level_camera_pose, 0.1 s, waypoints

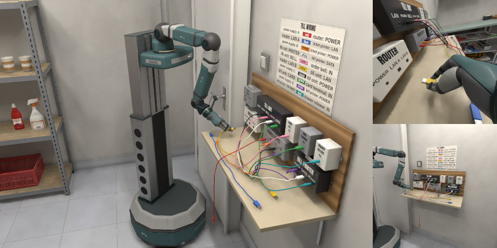R 215 731 1528, 78 63 2, 2 1 -100, 3, tips 15 34 125, 15 60 126, 7 45 63. Base. Camera 1664, -1 41 91, 100 3 0
R554683632578563502502501400003t500500500i500500500m500500500 B500500500

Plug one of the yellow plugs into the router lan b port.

R561676619576565502500503400000t502514496i502486496
